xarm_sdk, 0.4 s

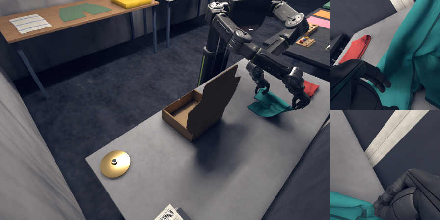R 672 4 134, 0 1 -100, 60 80 0, 0, tips 13 32 105, 20 37 104, 7 41 107, -9 36 47, -18 35 43. L 444 0 46, 0 0 -100, -29 -96 0, 31, tips 13 -17 104, 20 -61 106, 5 -61 105, -8 -33 55, -18 -33 50. Base. Camera 1104 -864 796, -66 22 -71, 31 95 1
right.set_servo_cartesian([671.8, 3.7, 133.8, 179.7, -0.1, 142.9])
right.set_gripper_position(0)
right.move_thumb(13.3, 31.6, 104.8)
right.move_index(20.0, 36.6, 103.6)
right.move_middle(6.9, 40.6, 106.8)
right.move_ring(-8.5, 35.8, 46.6)
right.move_little(-18.3, 35.4, 42.6)
left.set_servo_cartesian([444.5, 0.1, 45.7, -180.0, 0.1, -16.9])
left.set_gripper_position(324)
left.move_thumb(12.8, -17.3, 104.4)
left.move_index(19.8, -60.6, 105.5)
left.move_middle(5.3, -60.7, 105.1)
left.move_ring(-8.0, -33.5, 55.3)
left.move_little(-18.3, -32.8, 49.8)
base.move(0.0, 0.0, 0.0)

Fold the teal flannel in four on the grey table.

right.set_servo_cartesian([672.1, 3.5, 133.7, 179.9, 0.0, 142.9])
right.set_gripper_position(6)
right.move_thumb(14.3, 48.4, 98.4)
right.move_index(17.2, 31.3, 101.5)
right.move_middle(3.9, 31.0, 101.5)
right.move_ring(-8.5, 35.7, 46.7)
right.move_little(-18.0, 35.4, 42.6)
left.set_servo_cartesian([445.0, -0.9, 10.1, -179.9, 0.0, -15.8])
left.set_gripper_position(321)
left.move_thumb(12.6, -16.7, 104.4)
left.move_index(19.8, -60.5, 105.5)
left.move_middle(5.4, -60.7, 105.2)
left.move_ring(-8.1, -33.5, 55.1)
left.move_little(-18.2, -32.8, 49.9)
base.move(-0.1, 0.1, 0.0)
